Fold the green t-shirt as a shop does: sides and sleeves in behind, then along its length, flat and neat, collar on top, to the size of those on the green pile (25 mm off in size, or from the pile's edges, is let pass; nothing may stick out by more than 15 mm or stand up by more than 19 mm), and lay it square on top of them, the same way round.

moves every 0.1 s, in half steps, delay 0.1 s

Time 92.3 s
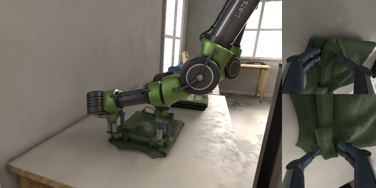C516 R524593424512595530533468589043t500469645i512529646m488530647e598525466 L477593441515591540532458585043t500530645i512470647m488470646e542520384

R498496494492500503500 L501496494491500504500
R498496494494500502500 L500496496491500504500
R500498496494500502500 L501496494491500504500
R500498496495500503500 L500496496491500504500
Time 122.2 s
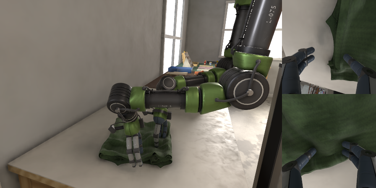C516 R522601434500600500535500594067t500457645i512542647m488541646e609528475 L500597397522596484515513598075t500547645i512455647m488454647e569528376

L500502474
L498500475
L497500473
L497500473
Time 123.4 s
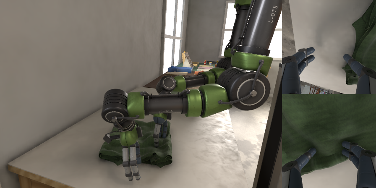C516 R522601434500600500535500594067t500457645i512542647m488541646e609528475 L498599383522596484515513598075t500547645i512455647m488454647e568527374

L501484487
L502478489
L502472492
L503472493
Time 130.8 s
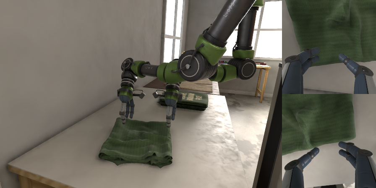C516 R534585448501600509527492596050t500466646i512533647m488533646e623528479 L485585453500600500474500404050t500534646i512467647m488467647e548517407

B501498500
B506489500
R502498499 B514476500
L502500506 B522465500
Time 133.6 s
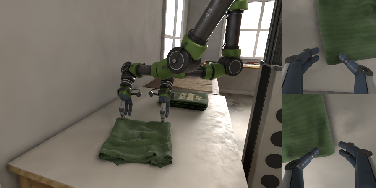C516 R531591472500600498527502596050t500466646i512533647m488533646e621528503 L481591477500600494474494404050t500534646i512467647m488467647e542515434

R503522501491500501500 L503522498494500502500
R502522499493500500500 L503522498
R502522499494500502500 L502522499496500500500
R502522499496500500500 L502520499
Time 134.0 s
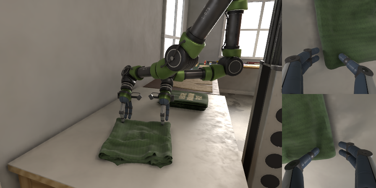C516 R531595472500600492527508596050t500466646i512533647m488533646e621528503 L481595476499600491474491404050t500534646i512467647m488467647e540513437

R502520499496500500500 L502520499496500500500
R503520501496500500500 L500520500
R502520499496500500500 L502520499496500500500
R502518499496500500500 L502518499
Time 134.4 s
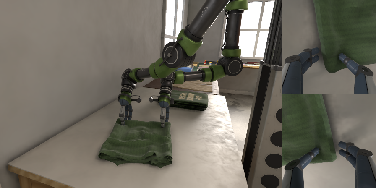C516 R531599472499599489527511596050t500466646i512533647m488533646e621528503 L481599476499599488474488404050t500534646i512467647m488467647e538511440

R500516500496500500500 L502514499
R500512500 L502512499498500501500
R502508499498500501500 L502508499
R502506499498500501500
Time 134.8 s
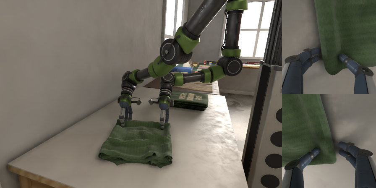C516 R531602472499599487527513595050t500466646i512533647m488533646e620528502 L481602477499599486474487404050t500535646i512467647m488468646e536508443

hold
Ri500501500
hold
Lt500499500m500498501
Ri500501501
Lm500497501
Rt500505500i500496501m500496501 Lt500494500i500504501m500504501
R501504494 L503504493t500495500i500505500m500504500
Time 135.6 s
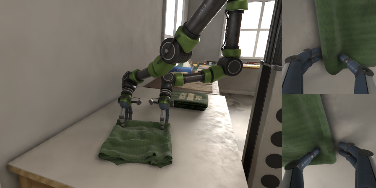C516 R531602472499599486527514595050t500466646i512533646m488533646e620528502 L481602477498599487474487404050t500535646i512467646m488468646e536507444

R500504493t500505500m500495500 L501504490t500495500i500505500m500505500
R501504490t500505500i500495500m500495500 L500504488t500495500i500506500m500505500
R500504488t500505500i500495500m500494500 L500502488t500495500i500505500m500504500
R500504488t500505500m500495500 L501502487t500495500i500505500m500504500
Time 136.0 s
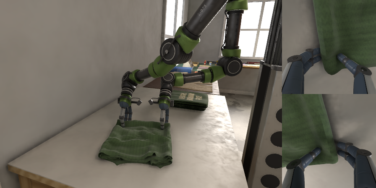C516 R531602472499599486527514595041t500470646i512529646m488528647e620528502 L481602476498599487474487404040t500530646i512472647m488472646e536508443

R499502491t500505500i500496500m500495500 L501502487t500495500i500505500m500504500
R499502491t500505500i500496500m500495500 L500502488t500495500i500505500m500504500
R499502491t500505500i500496500m500495500 L500500488t500495500i500505500m500504500
R499502491t500505500i500496500m500495500 L500500488t500495500i500505500m500504500
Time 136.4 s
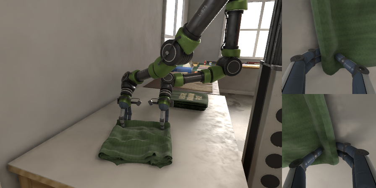C516 R530602470499599486526514595030t500476645i512524646m488523647e619528502 L481602475498599486474486404029t500524645i512478647m488477646e536509442

R499502491t500505500i500496500m500495500 L500502488t500495500i500506500m500504500
R501502490t500505500i500496500m500494500 L500502488t500495500i500506500m500504500
R501502490t500505500i500496500 L500502488t500495500i500506499m500504500
R502502492t500504500i500496500m500494499 L500502488t500495500i500507499m500504500
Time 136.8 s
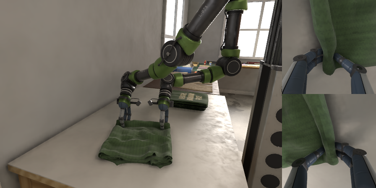C516 R530602469499599486527514595020t500482645i512519646m488518647e619528502 L480602473498599486474486404021t500519645i512482647m488481646e537510440

R500502493t500505500i500496500m500493499 L500502488t500495500i500507499m500505500
R499502491t500505500i500496500 L500502488t500495500i500507499m500505500
R501502490t500505500i500495500m500494499 L500502488t500500499i500507499m500505500
Rt500500499i500495500m500494500 Lt500501500i500508499m500506500
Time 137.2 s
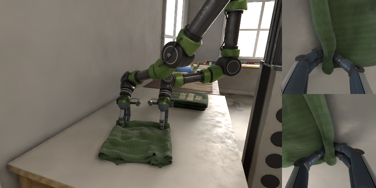C516 R530602468499599486526514595013t500485646i512517647m488514647e618528502 L480602472498599486474486404014t500516646i512485648m488484647e537511439

R502504496t500499500i500494500m500494500 Li500508499m500506500
Ri500493499m500494499 Li500508498m500506499
Ri500493499m500493499 Li500509498m500507499
Ri500493499m500493499 Lm500507499
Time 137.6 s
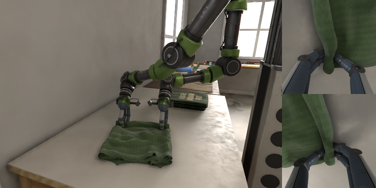C516 R529602467499599486527514595011t500484646i512513647m488510648e618528502 L480602471499599486474486404012t500518646i512488648m488489647e538511439

Ri500493499m500493499 Li500503499
Ri500493499m500492499 Lm500507499
Ri500493499 Lm500507499
Ri500493499m500497499 Lm500507499
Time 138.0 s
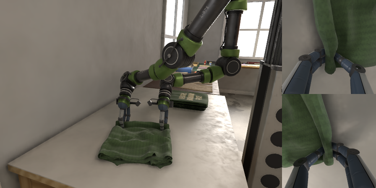C516 R529602467499599486527514595008t500483646i512509647m488507648e618528502 L480602471498599486474486404011t500519646i512489648m488493647e538511439

Rt500503499i500492499 Lt500491497i500510496m500507497
Rt500504498i500496498m500495497 Lt500478490i500520491m500516491
Rt500518492i500487493m500484492 Lt500467482i500528485m500524485
Rt500529485i500478487m500475487 Lt500466480i500527484m500525484
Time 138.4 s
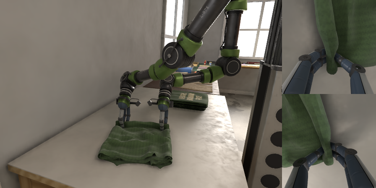C516 R529602467499599486527514595008t500482646i512506648m488506648e618528502 L480602471498599486474486404006t500517645i512493647m488496647e538511439

Rt500535479i500474484m500470483 Lt500468481i500526485
Rt500534480m500471483
hold
Lm500525485
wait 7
R503502498 L502500496
R503492498e500490500 L502492496e497488502
R503476498e500474500 L502476496e497472502
R503458498e500458500 L501458497e497456502
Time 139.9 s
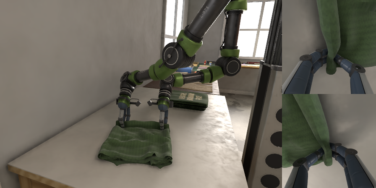C516 R529601467499599486527514595003t500484645i512504646m488504647e618528502 L480601471499599486474486404003t500515644i512494646m488496646e538511438

R503442498e500450500 L501442497e501452497
R503438498e500448500 L502436499e502450496
R503440501e500448500 L503438498e502450499
R503446501e497448499 L502444499e498446501
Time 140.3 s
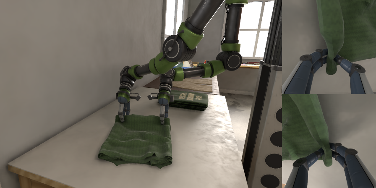C516 R529592467499599486527514595003t500484645i512504646m488504647e618520503 L480593471499599486474487404003t500515644i512494646m488496646e538504438

R502448499e497448499 L502446499e498446504
R502450499e497448499 L500448500e496444505
R502454499e497448499 L502454499e493442507
R502468499e494456499 L502466499e490446511
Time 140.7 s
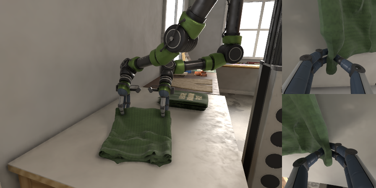C516 R530583467499599486527514595003t500484645i512504646m488504647e618510503 L480583471499599486474486404003t500515644i512494646m488496646e538494437

hold
R502494499
hold
hold
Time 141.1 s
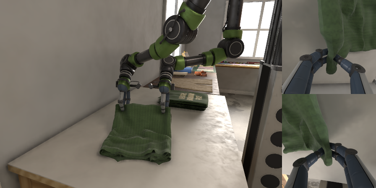C516 R530579467499599486527514595003t500484645i512504646m488504647e618504502 L480579471499599486474486404003t500515644i512494646m488496646e538488438

hold
hold
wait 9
R502496499503498501500 L502494499
R503492501504498500500 L502490499503498501500
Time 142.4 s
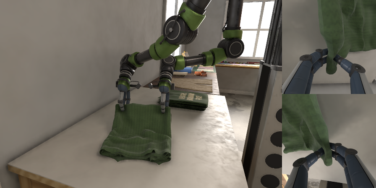C516 R530579467499599486527514595003t500484645i512504646m488504647e618505502 L480579471499599486474486404003t500515644i512494646m488496646e538488438

R501488502507498500500 L500486500504498500500
R501484502507500500500 L500482500506500498500
R501480502509500499500 L501478502509500499500
R502476503509500499500 L501476502511500498500
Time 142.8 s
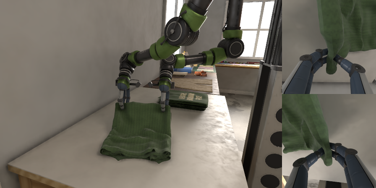C516 R529577467499599490526510596003t500484645i512504646m488504647e618505503 L480577471499599489474489404003t500515644i512494646m488496646e539489436

R503474505512498500500 L502474503512498500500
R502470506513498499500 L500470504513498499500
R500468507516498499500 L499468503514498500500
R498466508516498499500 L498466504516498499500
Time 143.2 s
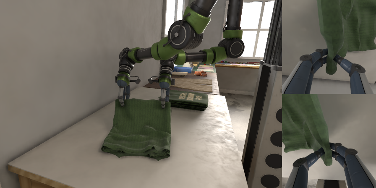C516 R530572469500600497525503597003t500484645i512504646m488504647e618505503 L480572472500600497475497403003t500515644i512494646m488496646e542492432

R499464510516498499500 L500464504516498499500
R499462510518498498500 L502460506518498498500
R500460512521496499500 L500458507521496499500
R499458513522496498500t500533481 L497458507521496499500t500469482
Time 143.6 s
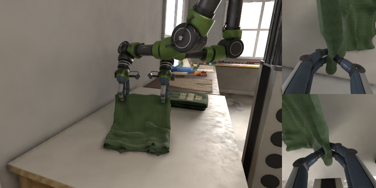C516 R529566471500600508524493597003t500484645i512504646m488504647e618505503 L479566474500600507476507403003t500515644i512494646m488496646e544495428

R498458516523494499500 L497458507521494499500
R496458517523494499500 L497458507522494500500
R498458518522494500500 L497460507523494499500
R498460518521494499500 L497460507522494500500
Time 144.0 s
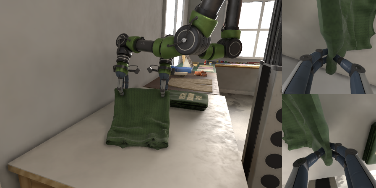C516 R528559474500598521520479596003t500485644i512505646m488505648e615505502 L478559475500598520480520404003t500515644i512494646m488496646e546497424

R499460520521492499500 L497460507522492500500
R499462520521492499500 L497462507521492499500
R497462521522492500500 L497462507521492499500
R495464522522492500500 L495462508522492500500
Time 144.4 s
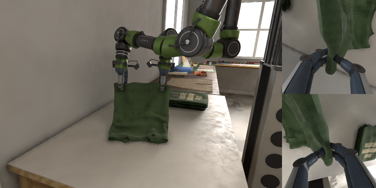C516 R528552478499594533516467593003t500485644i512505646m488505648e613505502 L478552477500594533484532407003t500515644i512494647m488496646e548498421

R495464522522492500500 L494462506520490501500
R495462522520490501500 L495464508520490501500
R494462523520490501500 L495464508519490500500
R493464526520488501500 L495464508519490500500
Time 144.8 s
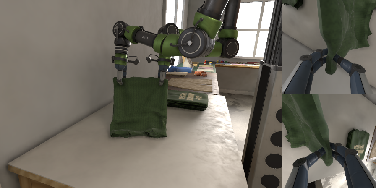C516 R526545482497589545511456589003t500485644i512505647m488505648e611505501 L476545479497590544489544411003t500515644i512494647m488496647e548499418

R493466526519488500500 L494464506520488501500
R493466526519488500500 L494466509518488502500
R493466526517488501500 L493466507518486502500
R491466527518488502500 L493466507517486501500
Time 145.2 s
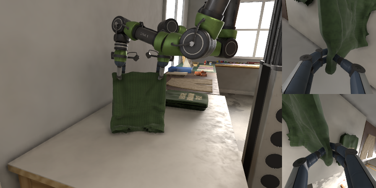C516 R524539487493584554505446584003t500485644i512505647m488505648e609505500 L475539481493584554494553416003t500515644i512494647m488496647e549500416

R490468528518486502500 L494468506517486501500
R490470528517486501500 L495468508516486502500
R489470531516484502500 L495470508516486502500
R489470531516484502500 L494468506516484502500
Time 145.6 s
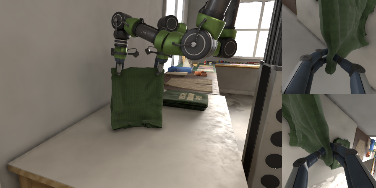C516 R522534493487578562499438578003t500485644i512505647m488505648e607505500 L473534482487578561501562421003t500515644i512493647m488496647e550500415

R487470532517484504500 L494468506517484504500
R487470532517482504500 L493468507517482504500
R486470533514482503500 L493472507514482503500
R486472533514482503500 L493472504514482503500
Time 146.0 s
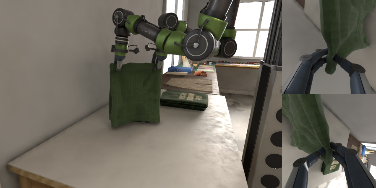C516 R519528499479571567492431571003t500485644i512505647m488505648e607505500 L472528483479572566508569428003t500515644i512493647m488496647e551501414

R484474534514482503500 L493474504514482503500
R482476535512480504500 L493476504511480502500
R480478535511480502500 L493478507511480502500
R480482532508482502500 L493480507508482502500
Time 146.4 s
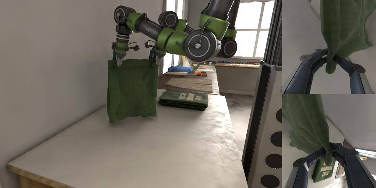C516 R515524505469566569485425565003t500486644i512505647m488505648e608505500 L470524484470566568515574434003t500514644i512493647m488496647e552501413

R486488523506488501500 L495486503506488501500
hold
hold
L502498499
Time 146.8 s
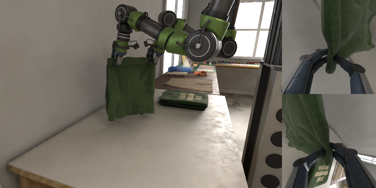C516 R513522509464564568482423562003t500486644i512505647m488505648e608505500 L468522485465564568518576438003t500514644i512494647m488496647e553501413

hold
hold
hold
L503498501500498500500
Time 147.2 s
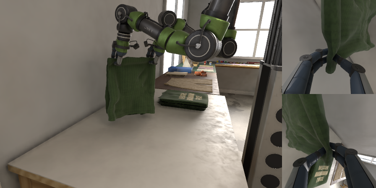C516 R513522509464564568482423562003t500486644i512505647m488505648e608505500 L468522485465564568518576438003t500514644i512494647m488496647e553501413

hold
hold
R502498499500498500500
hold
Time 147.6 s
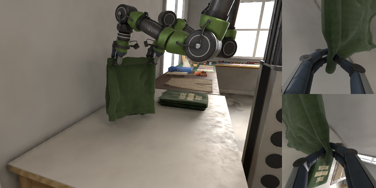C516 R513522509464564568482423562003t500486644i512505647m488505648e608505500 L468522485464564568519576438003t500514644i512494647m488496647e553501413

hold
hold
hold
hold
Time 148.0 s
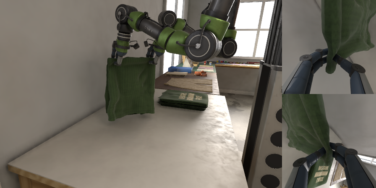C516 R513522509464564568481423561003t500486644i512505647m488505648e608505500 L468522485464564568519576438003t500514644i512494647m488496647e553501413

hold
hold
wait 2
R494492513503492501500 L498494501503492501500
R483488525506486501500 L493488504506486501500
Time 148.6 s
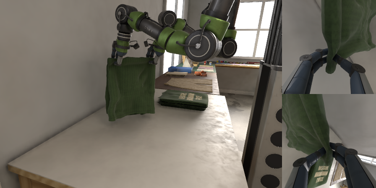C516 R513522509464564568481423561003t500486644i512505647m488505648e608505500 L468522485464564568519576438003t500514644i512494647m488496647e553501413

R475484535507480500500 L490484507508480502500
R470484538507478500500 L488484508508478502500
R468486540507476500500 L488484508507476500500
R467486538506476501500 L488486508506476501500
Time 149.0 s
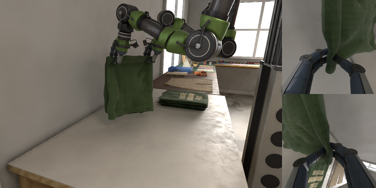C516 R508520514457561566475421557003t500486644i512505647m488505648e607505501 L466520486457561566525579443003t500514644i512494647m488496647e553501413

R465488537506474501500 L488486508506474501500
R465488537506474501500 L488488508506474501500
R462488537507476500500 L488488508507476500500
R462488537506476501500 L487490509504476500500
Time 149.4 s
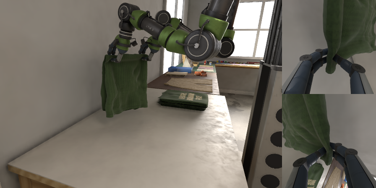C516 R501518521447559561467420550002t500486644i512505647m488505648e605504501 L464518488447559561532580450003t500514644i512494647m488496647e553501414

R460492533504478500500 L487492509504478500500
R461494532504478500500 L485492507504478500500
R459494529504478500500 L485494507503478498500
R459494529502478499500 L484494508502478499500
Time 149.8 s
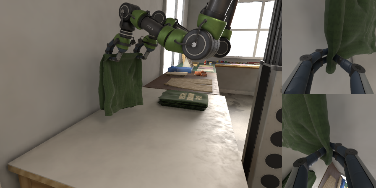C516 R494516527439558554461418542002t500486644i512505647m488505648e600504502 L461516489439558554539582458002t500514644i512494647m488496647e551500416

R456494528502478499500 L484494508502478499500
R456494528502480499500 L482496509502480499500
R454494528502480499500 L482494509502480499500
R455494527502480499500 L482494509502480499500
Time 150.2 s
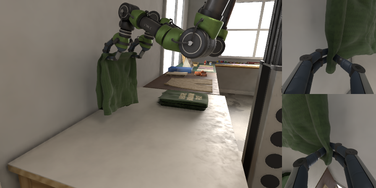C516 R485516532432557546455418536002t500486644i512505647m488505648e595503504 L457516491433558546545582464002t500514644i512494647m488496647e549499419

R454496525502480499500 L482496509502480499500
R457496526502480499500 L482496509502480499500
R459496522502482499500 L481496508502482499500
R461496521502484499500 L483496506502484499500
